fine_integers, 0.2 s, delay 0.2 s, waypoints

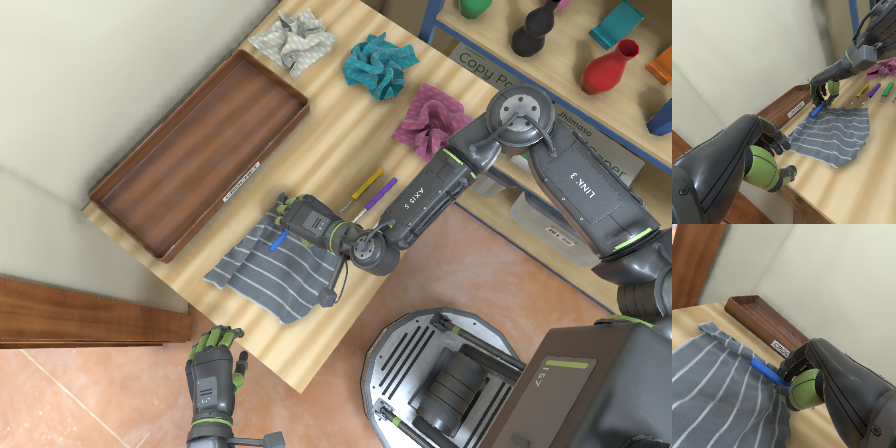R 568 -32 64, 36 2 -93, 93 6 36, 8, tips 15 37 123, 21 60 125, 4 59 125, -12 58 122, -28 57 109. L 501 196 109, 13 -42 -90, -76 54 -37, 24, tips 15 -27 124, 21 -66 126, 4 -67 125, -13 -67 122, -28 -69 109. Base. Camera 375 97 933, 14 -21 -97, -81 -59 1
56834,-3157,6400,19654,20877,3887,794,1534,3656,12348,2082,5995,12509,365,5904,12459,-1202,5785,12176,-2771,5679,10942,50062,19647,10913,13096,-26935,6940,2433,1475,-2737,12422,2117,-6641,12559,359,-6700,12533,-1279,-6719,12156,-2802,-6923,10932,0,0,0

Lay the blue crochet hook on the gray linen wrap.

57683,1484,5320,19619,20246,4382,0,1470,4331,12146,2072,5573,12378,389,5763,12376,-1262,5779,12179,-2776,5673,10944,50028,19538,11046,13094,-26937,6944,2332,1485,-2712,12425,2113,-6622,12557,363,-6667,12529,-1276,-6687,12152,-2796,-6867,10935,7,-79,-3
